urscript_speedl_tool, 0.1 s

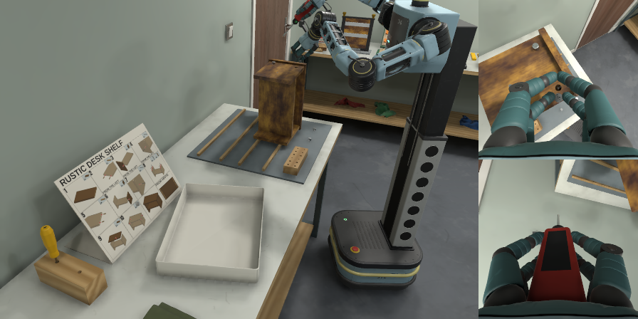R 315 354 2014, -74 67 9, -11 0 -99, 35, tips 19 -27 129, 19 24 129, -19 25 130, -19 -24 130. L 263 461 1657, -33 77 54, 82 -5 57, 0, tips 19 5 131, 19 -8 130, -19 -12 131, -19 14 131. Base. Camera 869, 0 52 86, 100 -1 0

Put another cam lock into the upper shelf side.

speedl(in_tool([0.000, 0.000, 0.000, 0.00, 0.00, 0.00]), a=5) # right
rq_move(210) # right
set_thumb([0.000, 0.000, 0.000]) # right
set_index([0.000, 0.000, 0.000]) # right
set_middle([0.000, 0.000, 0.000]) # right
set_ring([0.000, 0.000, 0.000]) # right
speedl(in_tool([0.018, -0.002, 0.052, 0.00, 0.00, 0.00]), a=5) # left
rq_move(255) # left
set_thumb([0.000, 0.000, 0.000]) # left
set_index([0.000, 0.000, 0.000]) # left
set_middle([0.000, 0.000, 0.000]) # left
set_ring([0.000, 0.000, 0.000]) # left
set_base([0.000, 0.000, 0.00])
